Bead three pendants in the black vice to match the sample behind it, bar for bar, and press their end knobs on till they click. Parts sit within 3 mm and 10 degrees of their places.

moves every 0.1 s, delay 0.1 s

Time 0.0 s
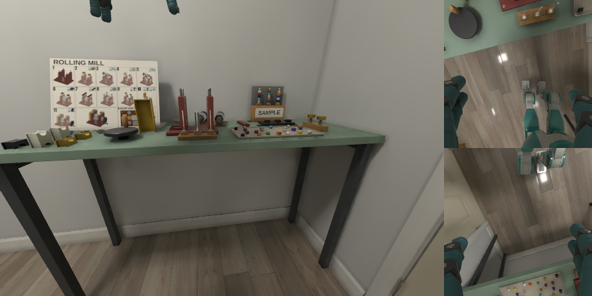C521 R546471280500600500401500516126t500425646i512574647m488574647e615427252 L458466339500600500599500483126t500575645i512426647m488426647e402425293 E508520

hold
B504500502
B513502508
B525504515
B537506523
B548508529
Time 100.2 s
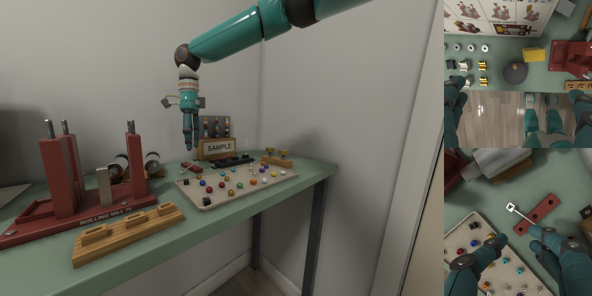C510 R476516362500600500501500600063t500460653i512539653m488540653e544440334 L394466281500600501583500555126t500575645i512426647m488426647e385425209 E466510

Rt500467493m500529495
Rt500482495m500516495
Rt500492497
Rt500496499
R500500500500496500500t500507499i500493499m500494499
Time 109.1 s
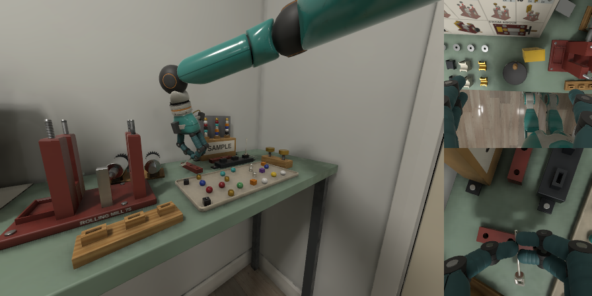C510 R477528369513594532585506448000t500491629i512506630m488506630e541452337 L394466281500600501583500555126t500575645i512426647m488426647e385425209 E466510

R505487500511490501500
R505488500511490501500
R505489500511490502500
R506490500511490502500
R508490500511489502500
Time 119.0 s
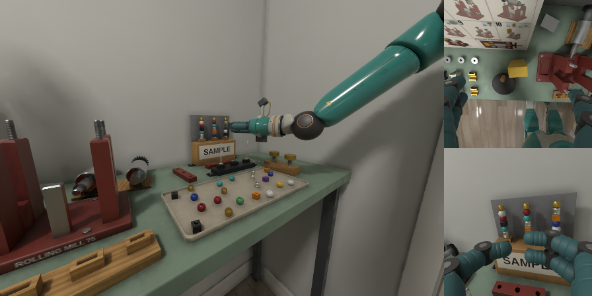C511 R508507380422507562562514577013t500484630i512515631m488515630e605455315 L395467282500600501583500555126t500575645i512426647m488426647e385426210 E466510

R516495517476505505500
R520493517473507506500
R524492516471508507500
R527491513469510509500
R529491509468512510500
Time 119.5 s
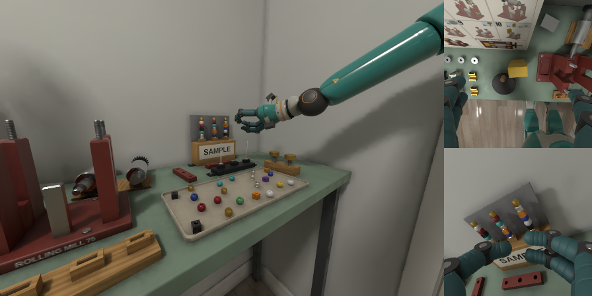C511 R520504389428530562566556550013t500484630i512515631m488515630e611451307 L395467282500600501584500555126t500575645i512426647m488426647e385426210 E466510

R529490505469512510500
R528490502471512510500e513502482
R527490499473512510500e512503483
R524492497477511509500e509502486
R518494495481509507500e507500488
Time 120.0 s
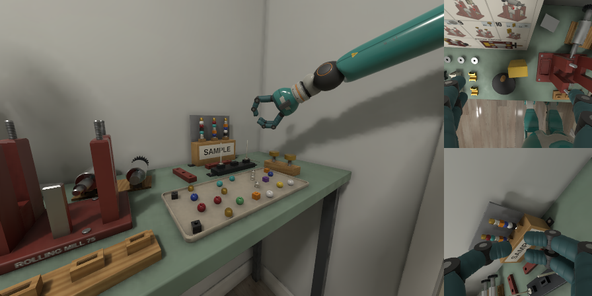C511 R535499389434549557558581498013t500484630i512515631m488515630e617451297 L395467282500600501584500555126t500575645i512426647m488426647e385426210 E466510

R513496495486506505500e505502492
R508496497492504503500
R503498499
R501500500499500501500
hold
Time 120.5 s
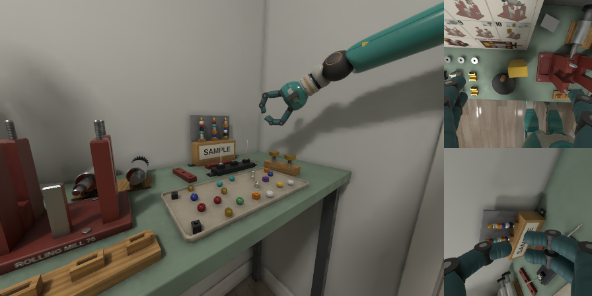C511 R539497388435553554553583483013t500484630i512515631m488515630e619452295 L394467282500600501583500555126t500575645i512426647m488426647e385426210 E466510

hold
R499502501496501497500
R498505501491502494500
R498509502486503493500
R498510503484503492500
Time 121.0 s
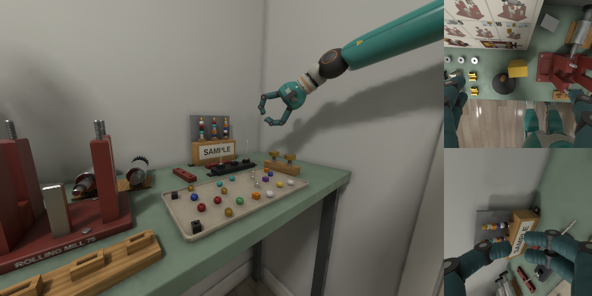C511 R538500388440563548558577472013t500484630i512515631m488515630e616450298 L394467282500600501583500555126t500575645i512426647m488426647e385426210 E466510

R498512504484503492500
R498513505484503492500
R498514505483503491500
R498515504483503491500
R497516504484504491500
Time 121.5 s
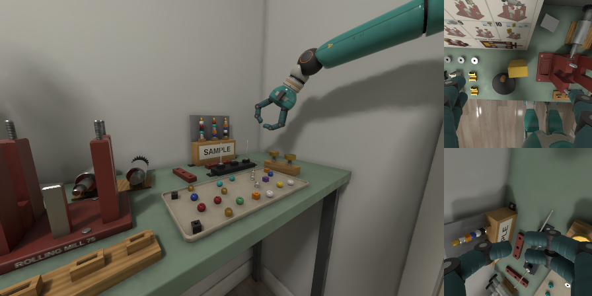C511 R538509390455586526566551445013t500484630i512515631m488515630e607450311 L395467282500600501583500555126t500575645i512426647m488426647e385426210 E466510

R497517505484504491500
R498517505484503492500
R498517504484503492500
R498518504484503491500
R497518504484503491500e465508524
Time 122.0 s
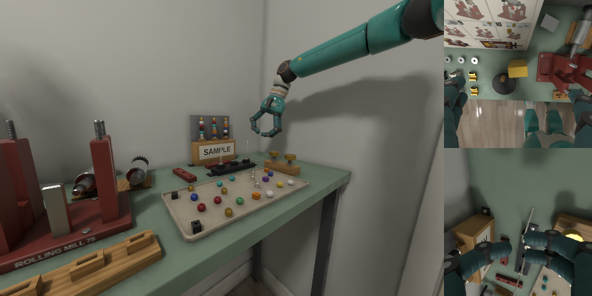C511 R537518391471596499568520430013t500484630i512515631m488515630e592454325 L395467282500600501583500555126t500575645i512426647m488426647e385426210 E466510

R497518504483503491500e460508523
R498517503484503492500
R498517502484504492500
R498517502485503491500
R497519500488502493500
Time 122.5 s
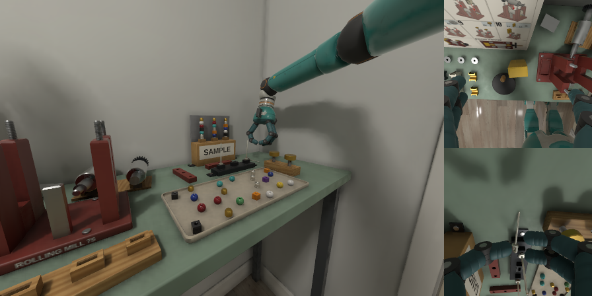C510 R533526392484595474565490425013t500484630i512515631m488515630e567461337 L393466281500600501583500555126t500575645i512426647m488426647e383425209 E466510

R498520497492502495500
R500512498
R500504499499500499500
R500500500500500500500
hold
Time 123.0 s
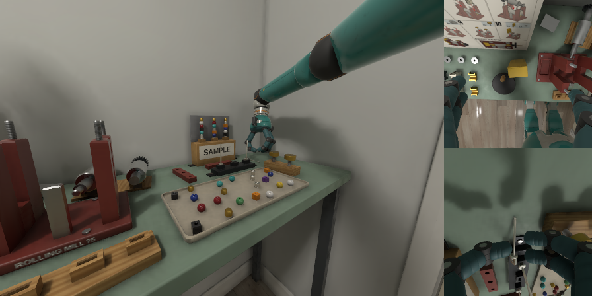C510 R533531391487593467563482425013t500484630i512515631m488515630e560466339 L392466281500600501583500555126t500575645i512426647m488426647e383425209 E466510

R500501501
R499506499500501501500
R497511496499501501500
R497514495499502501500
R497513496
R499510497
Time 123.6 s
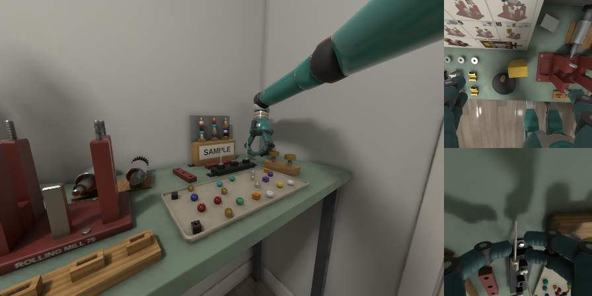C510 R531537389485593466562482424013t500484630i512515631m488515630e562468339 L392466281500600501583500555126t500575645i512426647m488426647e383425209 E466510

R499506498
R499504498
R499504498
R500504498
R500504499
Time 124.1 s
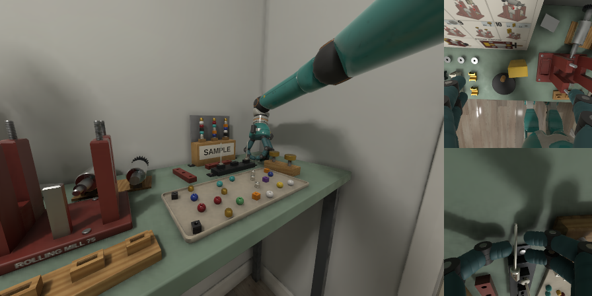C510 R531539388485593466562482424013t500484630i512515631m488515630e563468339 L392466281500600501583500555126t500575645i512426647m488426647e383425209 E466510

hold
hold
hold
R500500499t500506500i500495500m500495500
R500501499
Ri500494500m500495500
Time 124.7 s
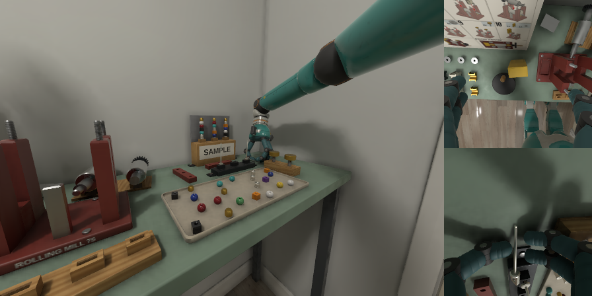C510 R531540388485593466562482423006t500488630i512512631m488512631e563469338 L392466281500600501583500555126t500575645i512426647m488426647e383425209 E466510

Rt500504500i500494500m500495500
Rt500503500i500494500m500495500
Rt500499500i500499499m500495500
Rt500500498i500498498m500500499
Rt500501498i500497498m500500499
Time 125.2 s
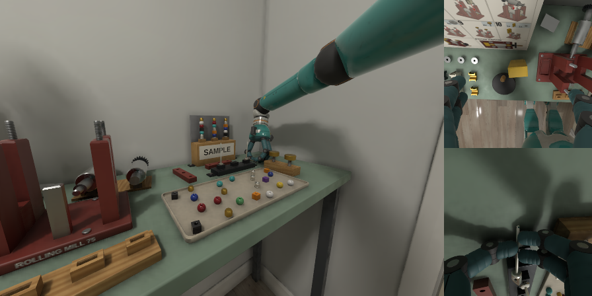C510 R531540388485593466562482423000t500490630i512508631m488506631e563469339 L392466281500600501583500555126t500575645i512426647m488426647e383425210 E466510

Rt500502498i500498499m500501499
Rt500502499i500498499m500499499
hold
Rt500502500
hold
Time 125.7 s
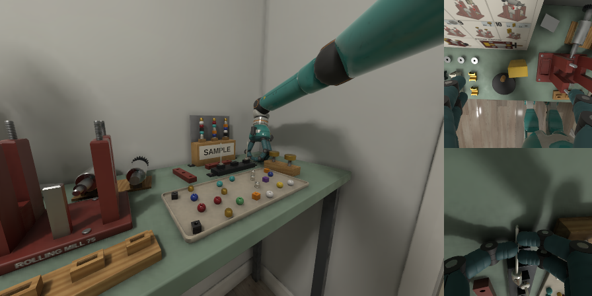C510 R531540388485593466562482423000t500491629i512507630m488506629e563469339 L392466281500600501583500555126t500575645i512426647m488426647e383425210 E466510

R500500500
R499499501
R499498502
R500497503
R501494503
R501492503
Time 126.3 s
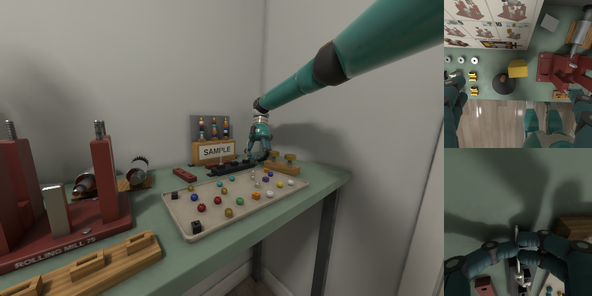C511 R533540389485593466562482423000t500492629i512506630m488507630e564470338 L395467282500600501583500555126t500575645i512426647m488426647e385426210 E466510

R501491503
R501491503
R501494503
hold
hold
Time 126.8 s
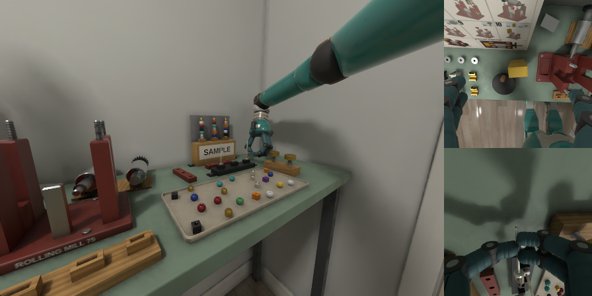C510 R531535390485593466562482424000t500492629i512506630m488507630e560468339 L392466281500600501583500555126t500575645i512426647m488426647e383425209 E466510

R502486500502500500500
R503471501504500499500i500499500m500498498
R502460498506499497500
R498458494507498496500
R490459488508499496500
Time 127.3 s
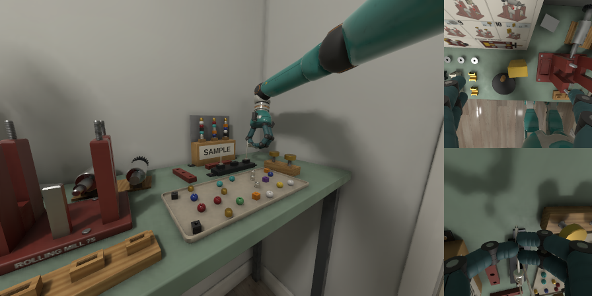C511 R534521389489596474562486423000t500492629i512506630m488506629e571458336 L395467282500600501583500555126t500575645i512426647m488426647e385426210 E466510

R481464481509499496500e519471488
R473472477509499495500
R468479474508499495500
R465487473508498496500
R462492473508498496500
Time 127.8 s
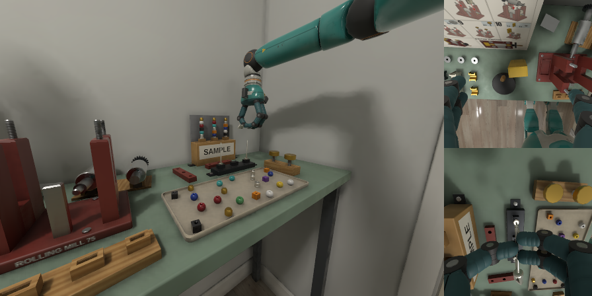C511 R520507378498600491563494423000t500492629i512506630m488506629e576447331 L394467282500600501583500555126t500575645i512426647m488426647e385426210 E466510

R461496473508499496500
R460500474508499496500
R460504474508499496500
R460507475508499496500e473492504
R461511476508499496500
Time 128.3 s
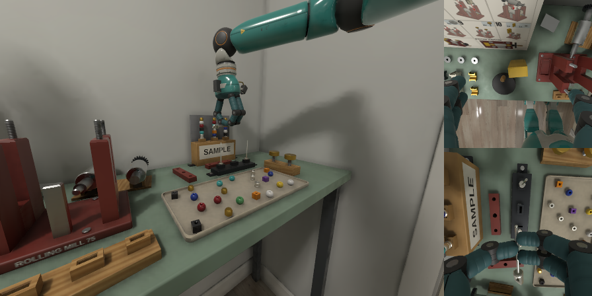C511 R501507365506600506564501423000t500492629i512506630m488506629e566444333 L395467282500600501583500555126t500575645i512426647m488426647e385426210 E466510

R462515477508498496500
R464521479508498496500
R467525481508499496500
R472531484508499496500
R476536487508499497500
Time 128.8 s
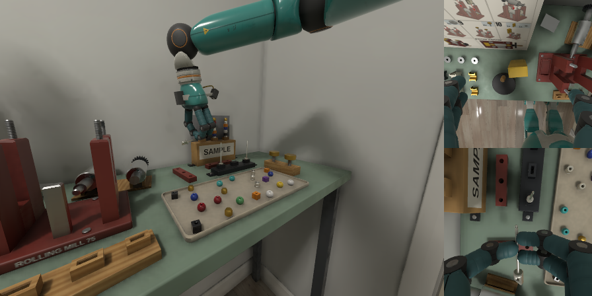C511 R481518354513597521567507426000t500492629i512506630m488506629e545446336 L395467282500600501584500555126t500575645i512426647m488426647e385426210 E466510

R484536492e474512501
R492532495
R497518498
R500506500500500500500
hold
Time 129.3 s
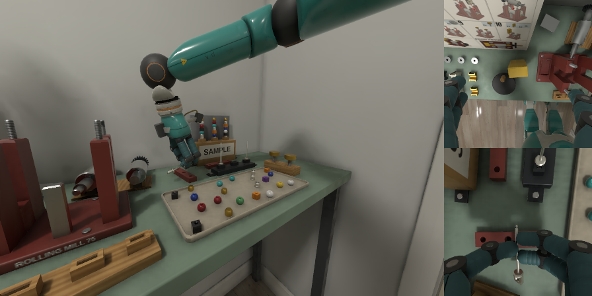C511 R476533351515595527567510427000t500492629i512506630m488506629e537451336 L395467282500600501584500555126t500575645i512426647m488426647e385426210 E466510

hold
R501503500
R502507500500499500500
R502509500
R502509501
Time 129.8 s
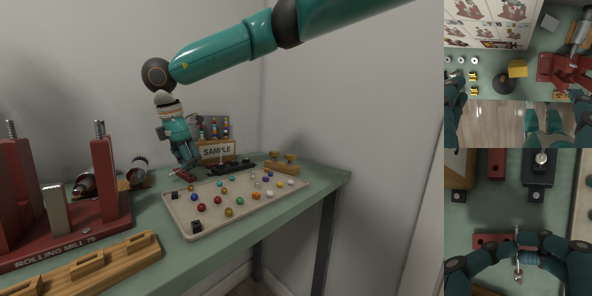C511 R476535351515595527568510427000t500492629i512506630m488506629e537452337 L395467282500600501583500555126t500575645i512426647m488426647e385426210 E466510

R502508501501500499500
R501506501
R500504501500500500500
hold
R501501501
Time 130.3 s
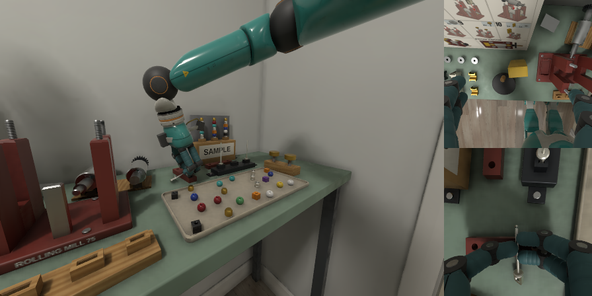C511 R477538352516595528568510427000t500492629i512506630m488506629e537453337 L395467282500600501583500555126t500575645i512426647m488426647e385426210 E466510

hold
R500500500
hold
Ri500500501m500498499
Rt500501500i500500501m500499500
Rt500499500i500501500m500501500
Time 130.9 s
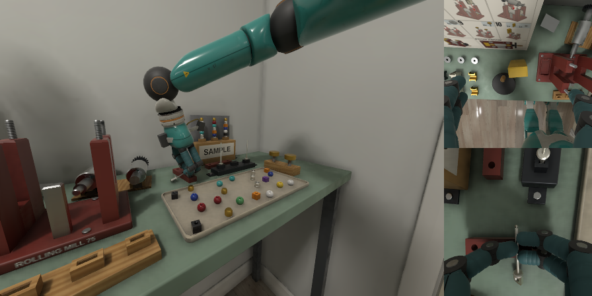C511 R477538352516595528568510427000t500492629i512507631m488506629e537453337 L395467282500600501583500555126t500575645i512426647m488426647e385426210 E466510

Rt500498500i500502499m500503500
Rt500496500i500504499m500504500
Rt500495500i500505500m500505500
Rt500495500i500506500m500505501
Rm500504501
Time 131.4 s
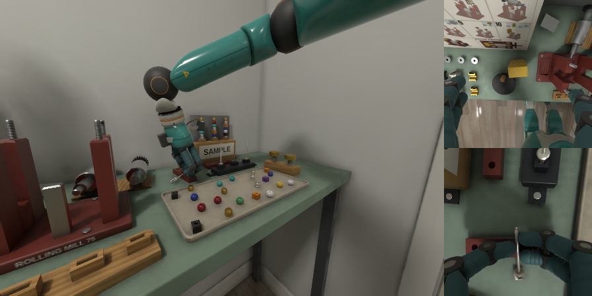C511 R477538352516595528568510427006t500487629i512511631m488511629e537453337 L395467282500600501584500555126t500575645i512426647m488426647e385426210 E466510

Rt500498500i500503500m500503501
hold
hold
Rm500502501
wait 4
R501500501499501497500
R501500501499502493500m500502501
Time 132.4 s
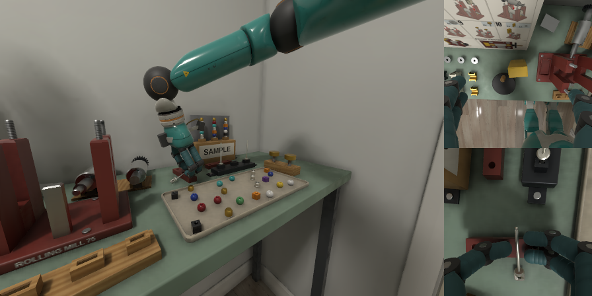C511 R477538352516595527568509427013t500484629i512514631m488514630e536453337 L395467282500600501584500555126t500575645i512426647m488426647e385426210 E466510

R501500501499503492500m500501501
R501499501499503493500
R501499501499502495500
Rm500499500
hold
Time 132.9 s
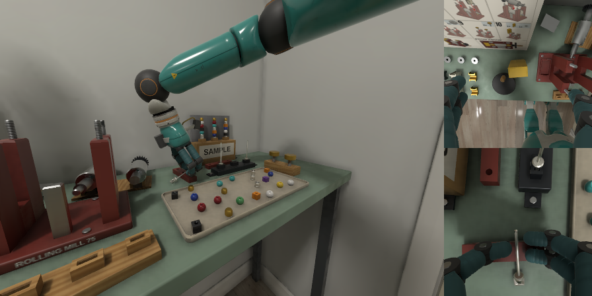C511 R478537352529593524565500424013t500484629i512514631m488515631e531454336 L395467282500600501583500555126t500575645i512426647m488426647e385426210 E466510

hold
Rt500505500i500495500m500494499
hold
Ri500495500m500495500
Rt500504500i500495500m500495500
Ri500495500m500495500
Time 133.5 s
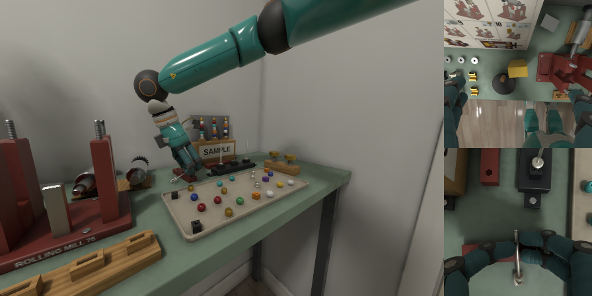C511 R478537352529593524565500424002t500490629i512509631m488509631e531454336 L395467282500600501584500555126t500575645i512426647m488426647e385426210 E466510

Rt500503500i500495500m500495500
Rt500500499i500499499m500499499
Rt500502498i500499498m500499498
Rm500499499
Ri500498500
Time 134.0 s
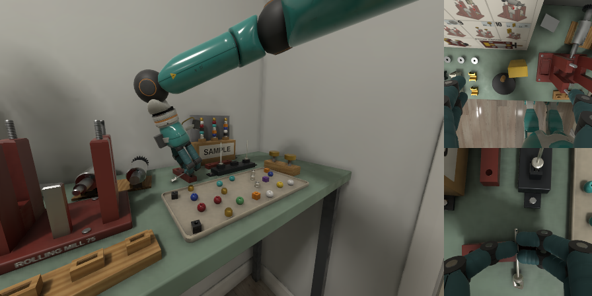C511 R478537352528593524565500424000t500491629i512506630m488506630e531454336 L395467282500600501583500555126t500575645i512426647m488426647e385426210 E466510

Ri500498500
R500499500m500498500
R500496500
R500492500
R500488500
